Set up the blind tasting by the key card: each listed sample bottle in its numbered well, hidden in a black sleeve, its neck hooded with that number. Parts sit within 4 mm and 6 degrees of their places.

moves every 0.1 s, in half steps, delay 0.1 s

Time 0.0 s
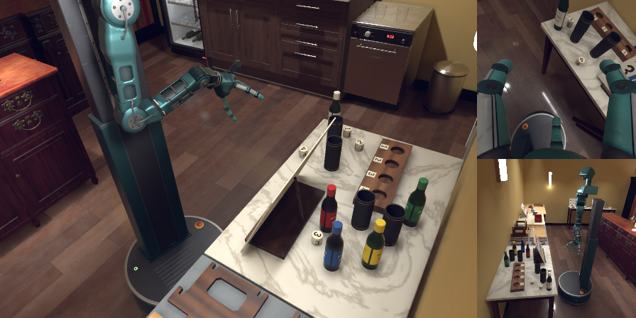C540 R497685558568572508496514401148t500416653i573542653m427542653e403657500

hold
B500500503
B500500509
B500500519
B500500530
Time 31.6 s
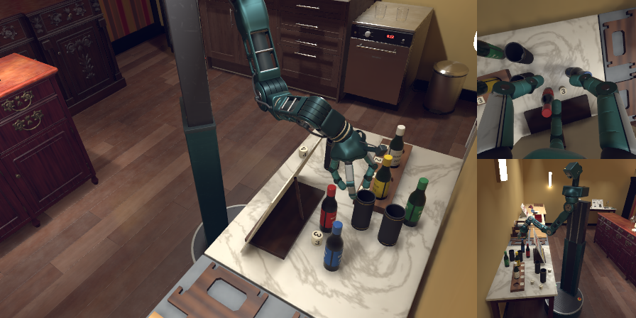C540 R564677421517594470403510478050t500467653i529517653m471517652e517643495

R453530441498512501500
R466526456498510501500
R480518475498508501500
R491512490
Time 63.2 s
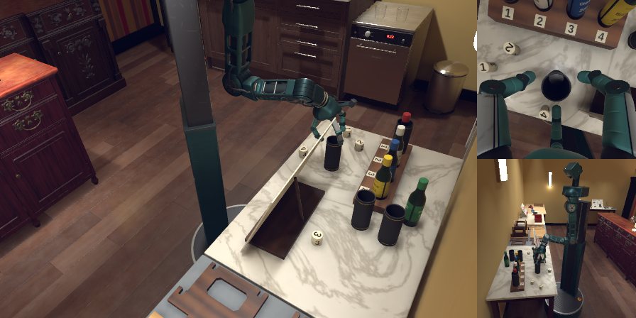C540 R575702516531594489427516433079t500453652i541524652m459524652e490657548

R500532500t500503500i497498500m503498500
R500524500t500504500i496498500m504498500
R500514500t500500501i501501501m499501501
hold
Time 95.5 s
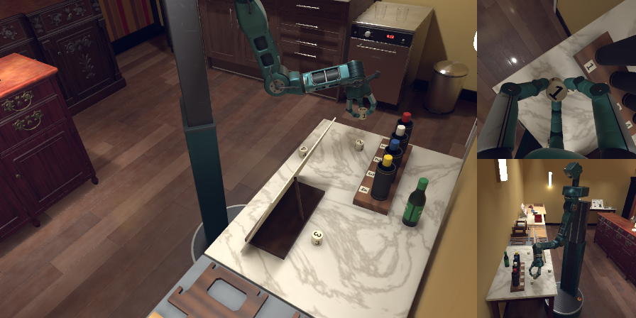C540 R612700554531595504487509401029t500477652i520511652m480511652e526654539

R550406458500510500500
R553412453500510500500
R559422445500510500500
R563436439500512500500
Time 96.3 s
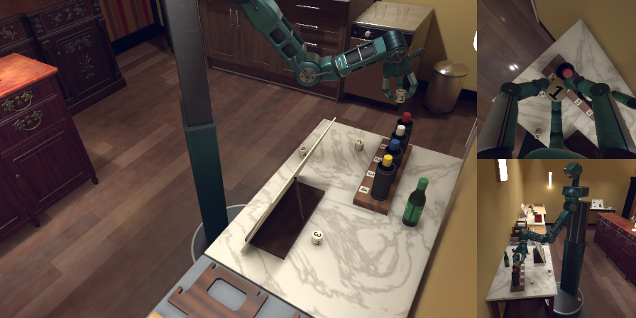C540 R635672531530595499471508405029t500477652i520511652m480511652e552640529

R518526478498508499500
R508516491
R502508499499502498500
hold
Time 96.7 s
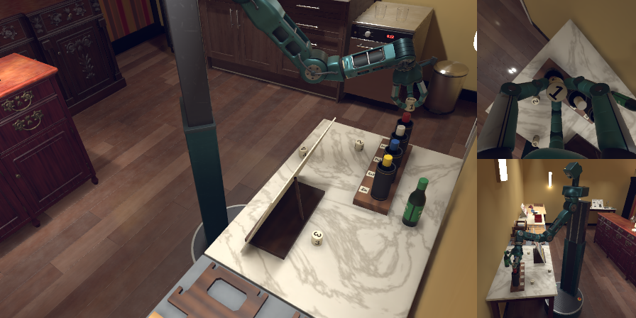C540 R640677525530595497466508406029t500477652i520511652m480511652e555638527

Ri491494496m510493495
Ri491494496m510493495
Ri491494496m510493495
R498508501502500501500i491494496m510493495
R496514501503500503500i491494496m510493495
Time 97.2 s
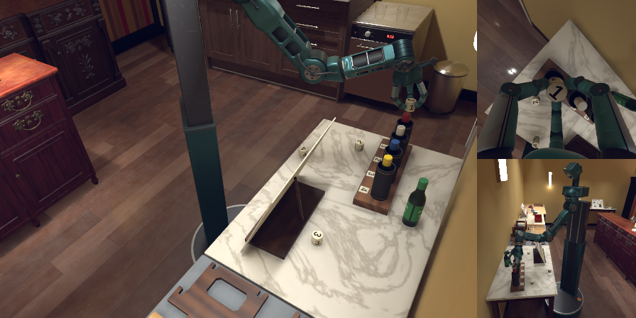C540 R641677525531595496465508407029t500477652i520511652m480511652e554638527

R498518501i491494496m510493495
R500520500i491494496m510493495
R500522500502500499500i491494496m510493495
R498526501i491494496m510493495
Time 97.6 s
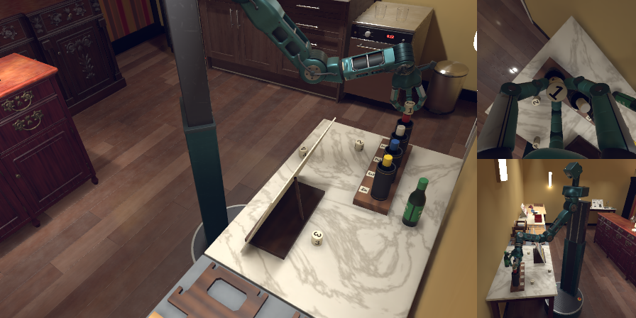C540 R640681525529596498465508407029t500477652i520511652m480511652e554638527

R500530500i491494496m510493495
R501532502i491494496m510492495
R501528502i491494496m510492495
R498524501i491494496m509492495
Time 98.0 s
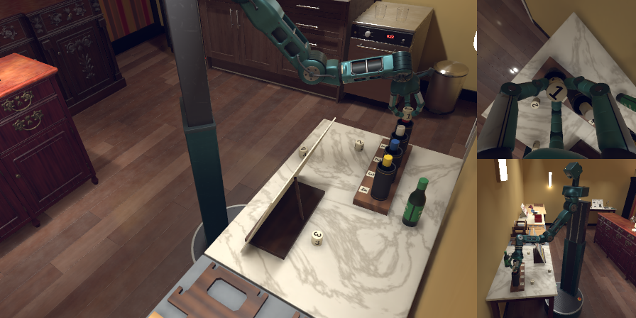C540 R640687525529596499465509407029t500477652i520511652m480511652e553638527

R500514500i491494496m509492495
Ri491494496m509492495
Ri491494496m509492495
Ri491493496m509492495
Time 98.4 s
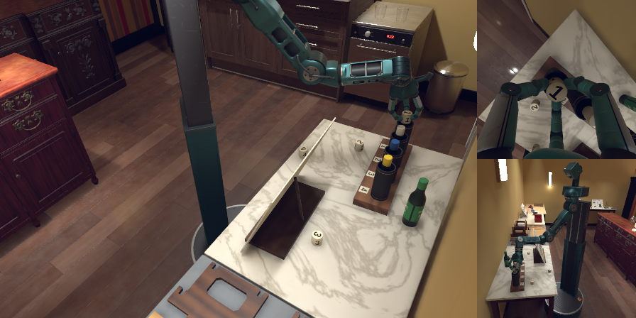C540 R640690525529596498465509407029t500477652i520511652m480512652e553639527

Rt500506498i493495497m507494497
Rt500502499i498498499m502498499
R500498500t500499500i501500500m499500500
R500496500t500499500i501501500m499501500
R500494500t500498500i501501500m499501500
R500484500t500498500i502501500m498501500
R498474501t500494500i505503500m495503500
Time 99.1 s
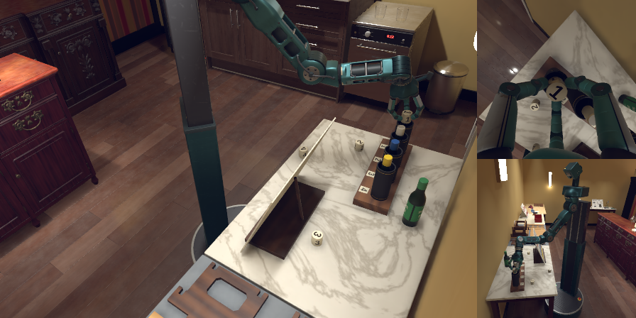C540 R640689525529596498465509407034t500475652i522512652m478513652e553639527

R487462504499500502500t500493500i506503500m494503500
R471458509499498502500i505503500m495503500
R447468518500496500500
R422486525500494500500t500498500i503502500m497502500
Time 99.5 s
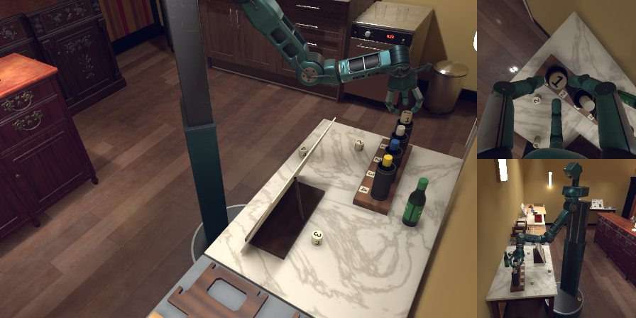C540 R636681527529596498466508406047t500468652i527516652m473516652e552640527

R413510530500492500500m498501500
R418532533500492500500t500497500i503501500m498501500
R432556531500490500500
R446572529499490498500m499501500
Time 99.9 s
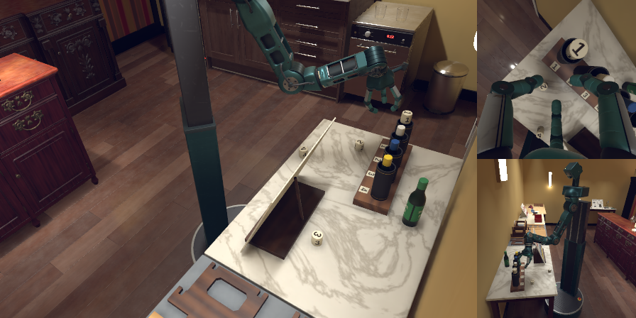C540 R619685533530595500471509405052t500466652i530517652m470517653e538649531

R456586526499492496500
R459596523501494498500
R466600519501496498500
R477596513
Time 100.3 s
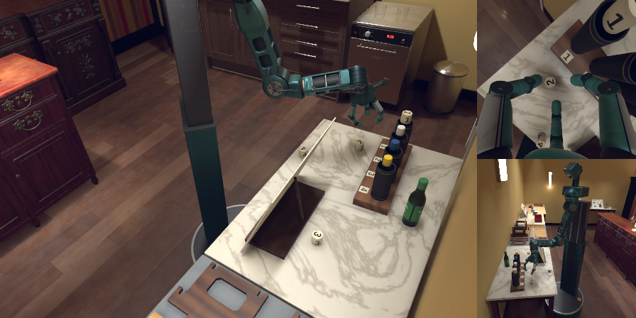C540 R610703538531595501476509403054t500465652i531518652m470518653e525654535

R486584508499502498500
R493568504498504499500
R498542501
R500520500
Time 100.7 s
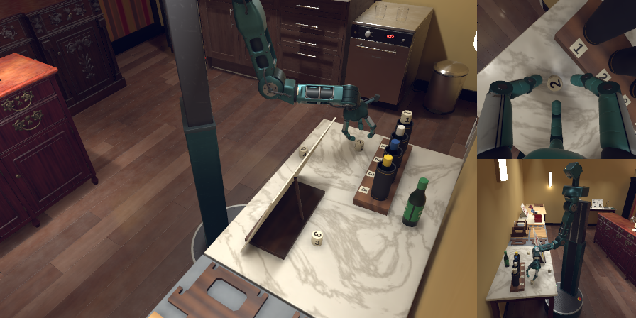C540 R607720540532595500475508403054t500465652i531518652m470518653e521655536

hold
R500500500
hold
hold
R500512500
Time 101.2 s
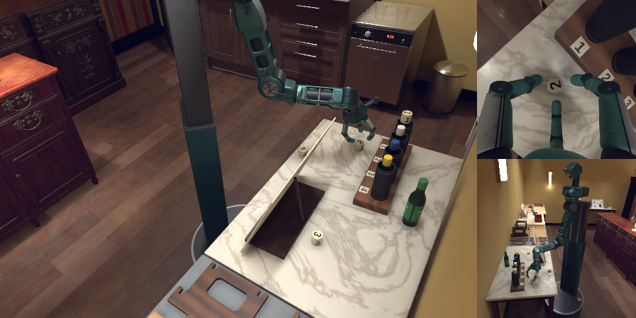C540 R607721540533595500475508403054t500465652i531518652m470518653e521655536

R500526500t500502500i498499500m503499500
R500536500t500501500
R500536500t500505499i493496498m507496498
R498532501t500500501i500500501m501500500
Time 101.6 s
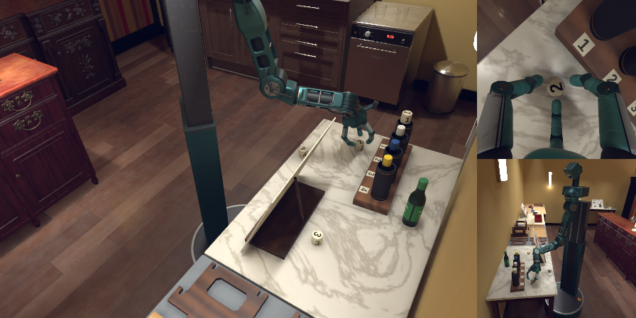C540 R607726540532595500475508404051t500466652i529517652m472516652e522655536

R498526501t500503500i496498499m504498499
R500514500t500500501i501501501m498501501
Rt500501500
R500500500
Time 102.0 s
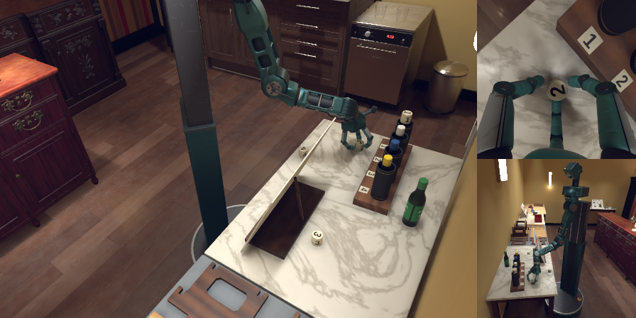C540 R607731540533595500475508404046t500468653i527516652m473515652e524655536

Rt500503500i498499500m502499500
Rt500505500i496498500m504498500
Rt500505500
Rt500505500i496498500m504498500
Rt500505500i496498500m504498500
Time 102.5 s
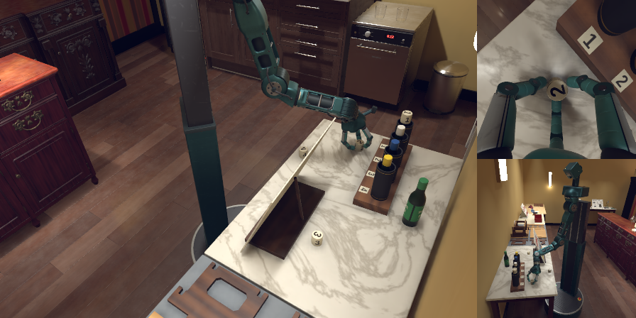C540 R607731540533595500475508404039t500473652i524514652m476514652e524655536

Rt500505500i496498500m504498500
Rt500505500i496498500m504498500
Rt500501500i499500500m501500500
Rt500504498i495497498m505497498
Rt500507497i491495496m509495496
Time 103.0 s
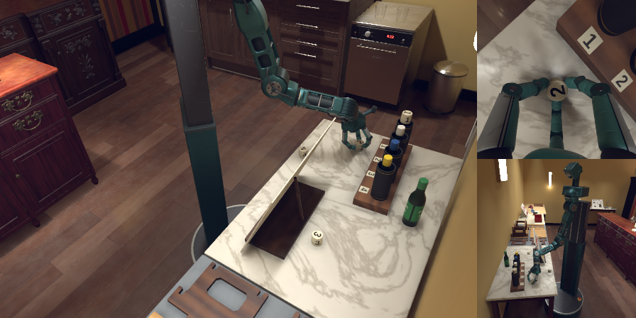C540 R607731540533595500475508404032t500477653i522512653m479512653e524655536

Rt500509496i488493495m512493495
Rm511494495
hold
Ri490494495
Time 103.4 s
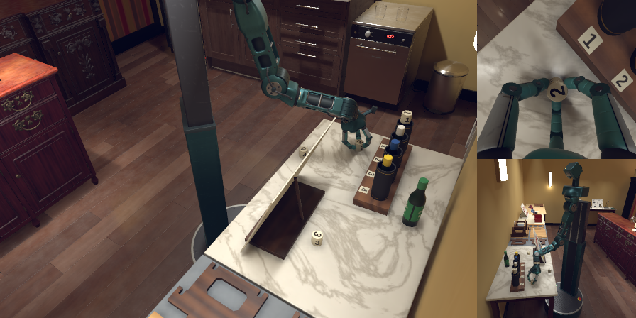C540 R607731540532595500475508404029t500478652i520512652m480512652e524655536

hold
R500498500
R502486499
R502470499
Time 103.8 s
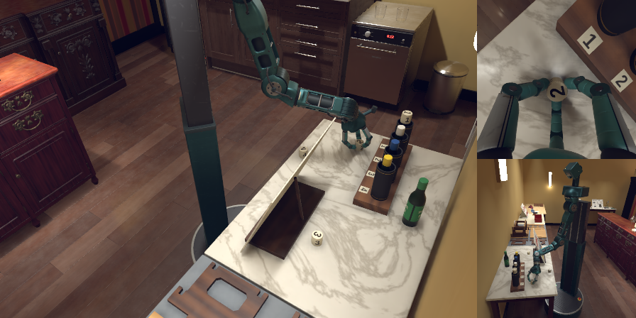C540 R607731540533595500475508404029t500478652i520512652m480512652e524655536

R502446499501502502500
R501428498501504502500
R506412492501504502500
R512404486501504502500
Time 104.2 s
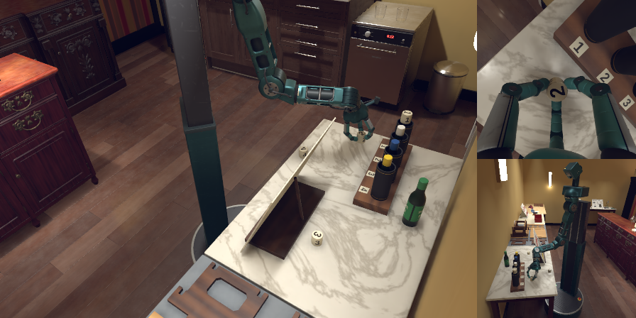C540 R608718540532595500473508404029t500478652i520512652m480512652e521655536

R520400477499506502500
R525402472499506502500
R530404466501506502500
R532406461501506502500
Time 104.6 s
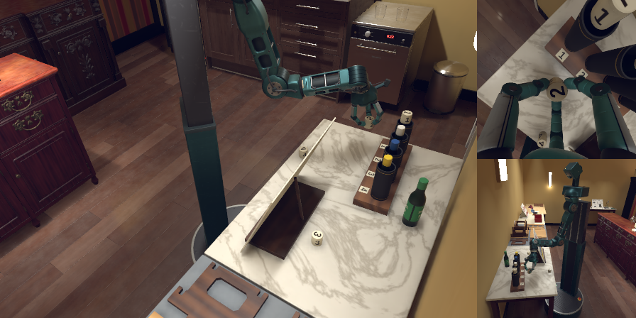C540 R612697534531595498470508405029t500478652i520512652m480512652e524654535

R535410456501508502500
R534412452500508500500
R536422445500510500500
R539436436500512500500
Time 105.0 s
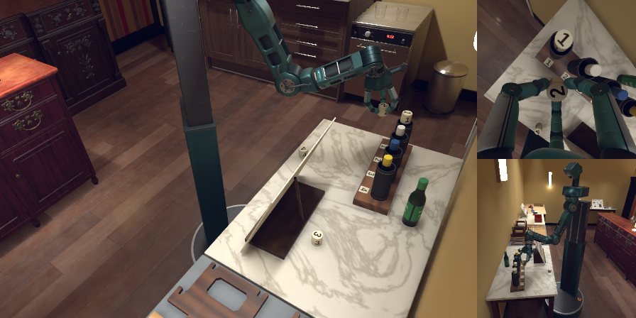C540 R619679525530595497465508407029t500478652i520512652m480512652e535650530

R539464430500514500500
R537490428498514501500
R530516441498514501500
R521526458500512500500
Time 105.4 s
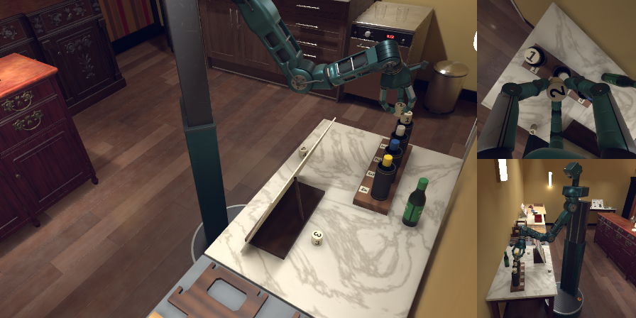C540 R627673510529595494455508411029t500478652i520512652m480512652e545644523

R510524478500508500500
R504514493
hold
hold
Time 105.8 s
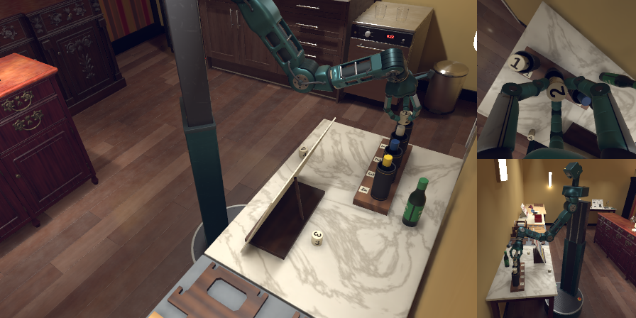C540 R629677506529596493451508413029t500478652i520512652m480512652e546642520

hold
R500508500
R501516502
R501520502
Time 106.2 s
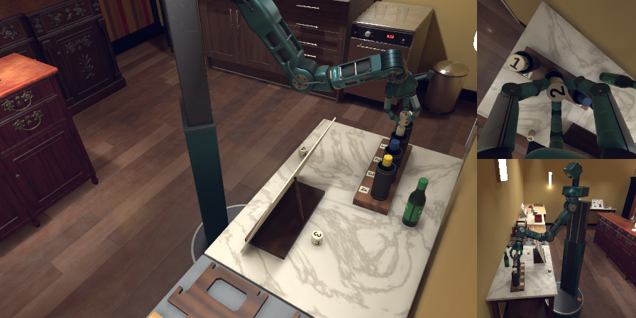C540 R629678506529596492451508413029t500478652i520512652m480512652e546642521

R501520502
R500522500
R498524501
R500528500
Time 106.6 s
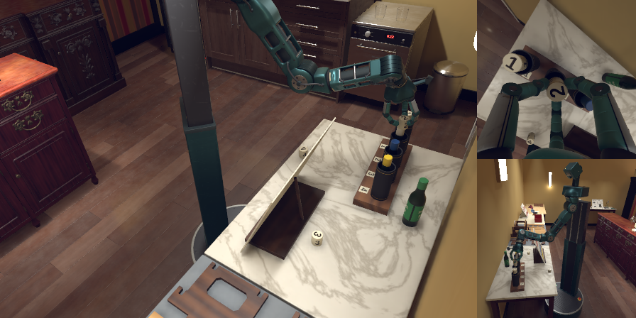C540 R629683506529596492451508413029t500478652i520512652m480511652e545643521

R500530500
R500526500
R500522500
hold
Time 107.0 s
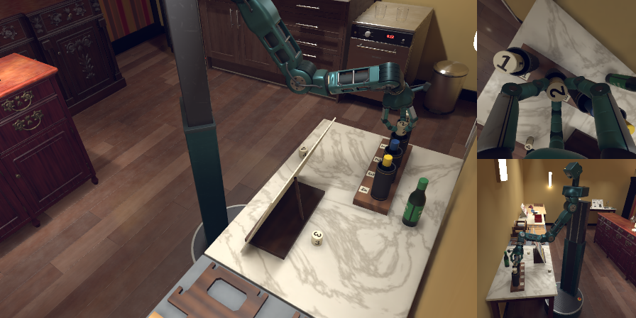C540 R629688506529596492451508413029t500478652i520512652m480511652e544644522

R500504500
hold
Ri491494497m510493495
Rt500506497i493496497m508495496
Rt500502499i498498499m503498499
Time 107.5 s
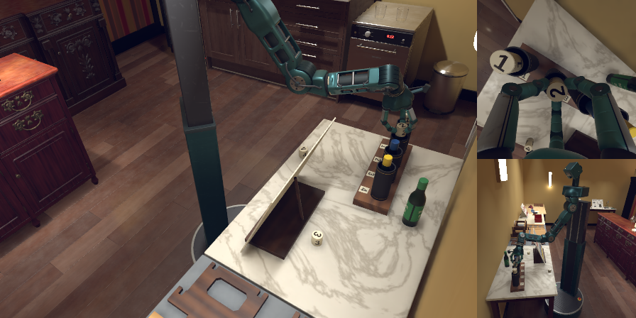C540 R629689506529595492451508413029t500478652i520512652m480511652e544644522

R500498500t500499500i500500499m499500500
R500496500t500499500i501500500m499501500
R500494500t500498500i501501500m498501500
R502484499t500498500i502501500m498501500
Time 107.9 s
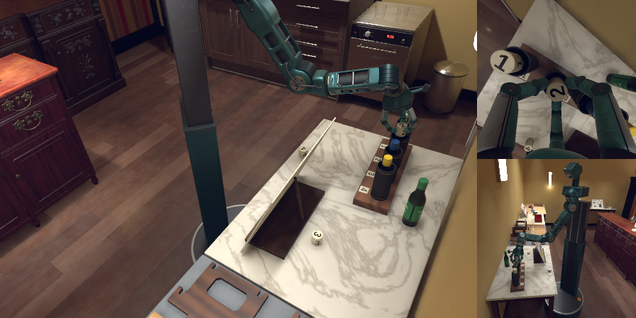C540 R629689506529596492451508413032t500476652i521512652m479512653e544644522

R500472500t500494500i505503500m495503500
R492456502501498502500t500492500i506503500m494504500
R479446506501494502500
R453452512498490501500
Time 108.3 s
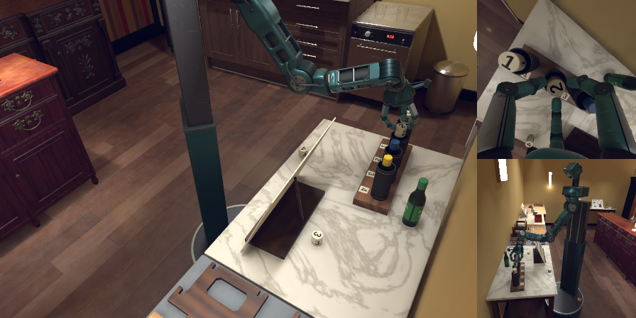C540 R628684507528596493452508413042t500471652i525515652m474515653e544644521

R426468518498488501500
R407490524498488501500
R397506527498486501500i501501500
R396520529498486501500
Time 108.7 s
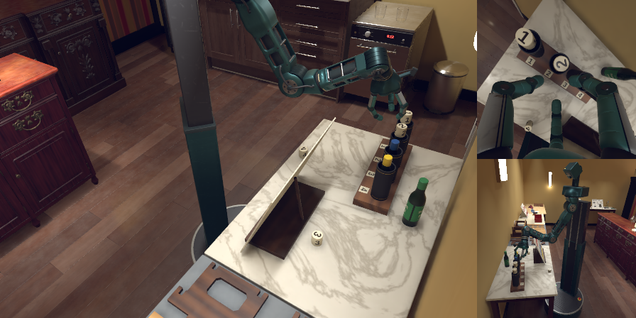C540 R615676510529595494459507409049t500467652i528516652m471517653e536649524

R396530529498486501500t500499500
R398538529498486501500
R400544528500486500500t500498500i502501500m498501500
R407552530500486500500
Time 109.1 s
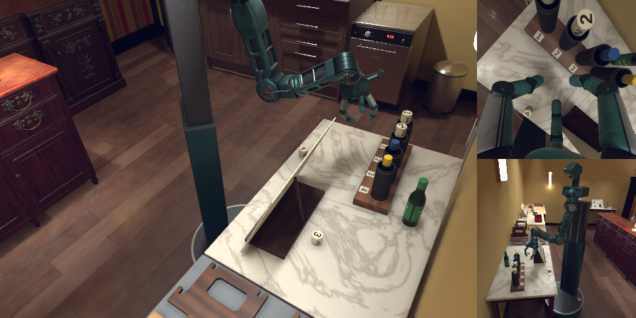C540 R593682516531595495468505405050t500467652i529517652m471517653e518656531

R414562532500488500500
R420568534499490498500
R422572534499492498500
R425574535500492500500
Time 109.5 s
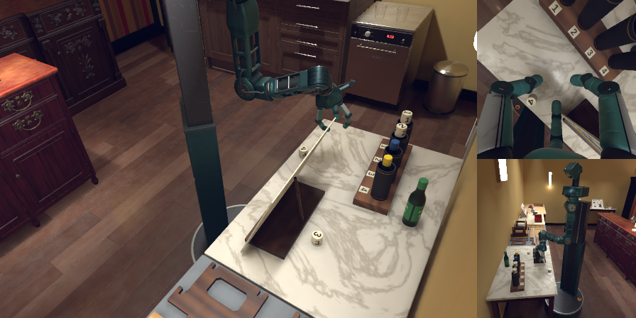C540 R575694523532595498477505403054t500465652i530518652m469518653e499658542

R427576534502494499500
R430574531
R436570530502500499500
R447562524502500501500
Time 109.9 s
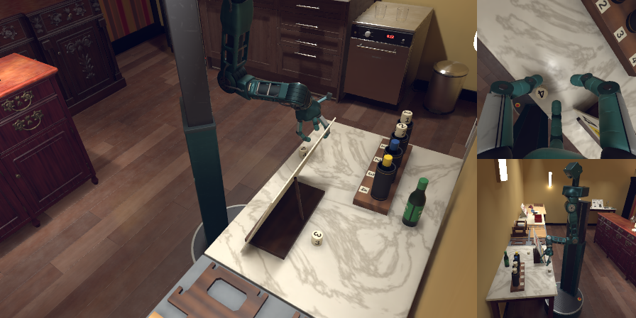C540 R560709530533594500481506402054t500465652i530518652m469518653e485655553

R460550518502500501500
R478532511502502501500
R491516505
R498506501
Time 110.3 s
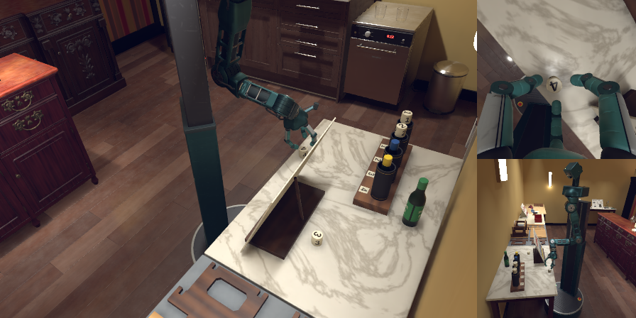C540 R551720534533594501480508402054t500465652i530518652m469518653e480653559

hold
hold
hold
R500512500
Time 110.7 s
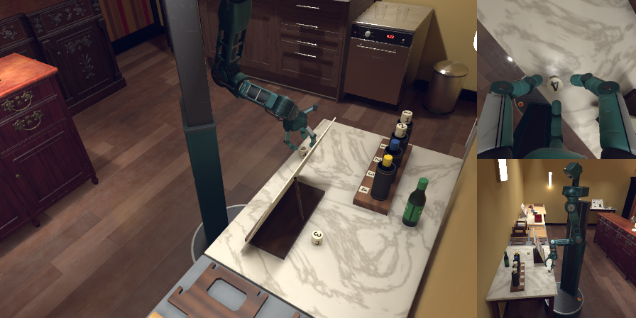C540 R550721534533594501480508402054t500465652i530518652m469518653e480653559

R499526498t500502500i498499500m503498500
R499534498i497498500m504498499
R501534498t500506498i493496498m508495497
R500532500t500501500i499500500m501499500
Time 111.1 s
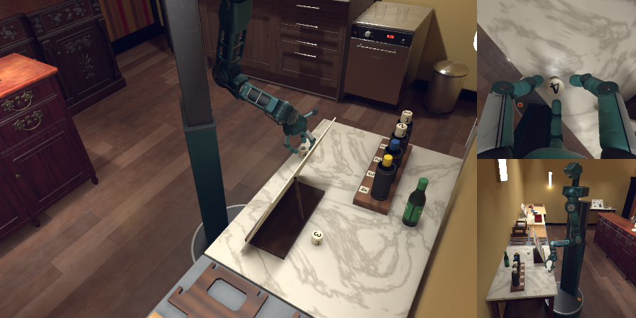C540 R550726534533594501480508402049t500467652i528516652m472516652e481654558

R500526500t500503499i496498499m504498499
R500516500t500499501i502501501m497502501
Rm498501501
hold
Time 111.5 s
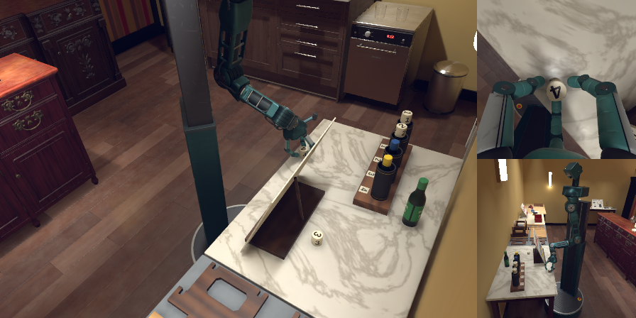C540 R550731534533594501480508402044t500469652i526515652m474515652e482654557

R500498500t500502501i498499501m501499501
Rt500504500i496498500m504498500
Rt500505500m505497500
Rt500505500i495497500m505497500
Rt500505500m505497500
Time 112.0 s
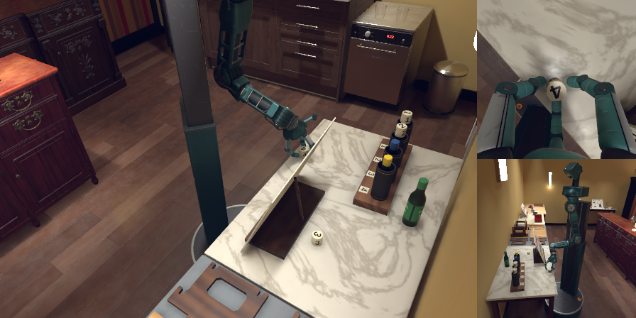C540 R550731534533594501480508402040t500472652i524514652m476514653e482654557

Rt500505500i496498500m505497500
Rt500505500i495497500m505497500
Rt500502499i498499499m502499499
Rt500505498i494496497m506496497
